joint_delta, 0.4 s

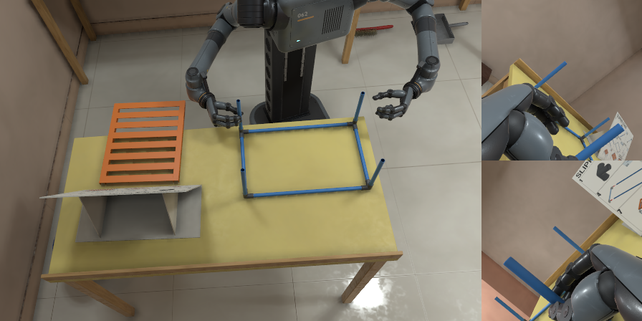R joints -54 8 40 132 131 -57 0, 291 -361 890, 53 85 0, 85 -53 7, 7, tips 17 35 123, 25 58 125, 6 58 124, -14 43 56. L joints -12 57 -7 123 141 -39 3, 421 116 903, -24 -97 1, -97 24 -1, 39, tips 17 -19 123, 26 -75 125, 6 -75 125, -13 -40 66. Torso joints 567. Base. Camera 1136 -540 2051, -50 10 -86, 30 95 -6

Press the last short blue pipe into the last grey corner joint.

R497502505509502503508493t504530486i499482493m500486493r500500500 L500500500500500500500501t500500500i500500500m500500500r500500500 B500500500
